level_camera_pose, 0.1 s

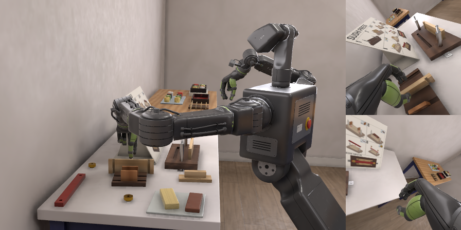R 273 295 1836, -2 100 -2, -63 0 78, 22, tips 15 28 124, 24 65 126, 7 65 125, -10 40 66, -22 39 60. L -145 442 1382, 1 100 -1, 2 -1 -100, 34, tips 15 -22 124, 24 -71 125, 6 -71 125, -10 -40 66, -22 -39 59. Base. Camera 528, 0 21 98, 100 -2 0
R568574709498600498437500578022t500500500i500500500m500500500r500500500l500500500 L464610596501600499502499400034t500500500i500500500m500500500r500500500l500500500 B500500500

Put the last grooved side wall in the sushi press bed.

L464611596501600499502499400032t500498500i500502500m500502500
